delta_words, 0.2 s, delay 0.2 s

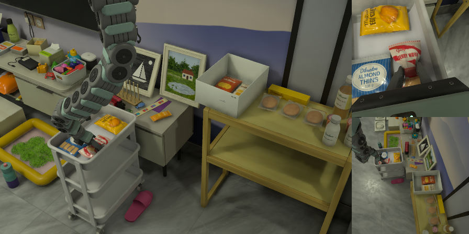R -424 1295 1354, 31 89 32, 84 -11 -53, 36. Base. Camera 1843, -2 64 77, 100 2 0

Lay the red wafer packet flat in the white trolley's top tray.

R right 1 down 18 away 1 tipleft 1 close 1 B500500500
